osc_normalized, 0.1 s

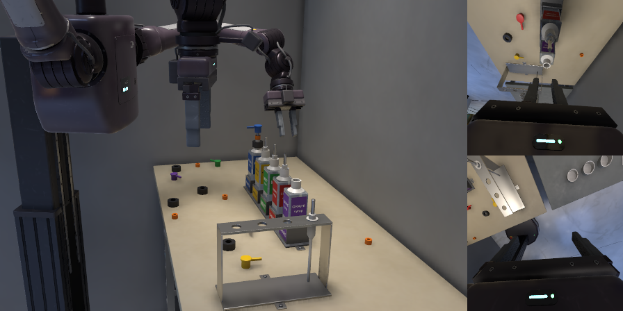R 375 -400 450, 0 0 -100, 0 -100 0, 110. L 545 162 308, 15 -47 -87, 95 30 0, 26. Base. Camera 489 -1134 634, -7 95 -29, 100 8 1

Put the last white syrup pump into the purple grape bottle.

[0.003, -0.004, -0.002, 0.000, 0.000, 0.000, -1.00, 0.022, -0.140, 0.029, 0.000, 0.000, 0.000, 0.53, 0.000, 0.000, 0.000]
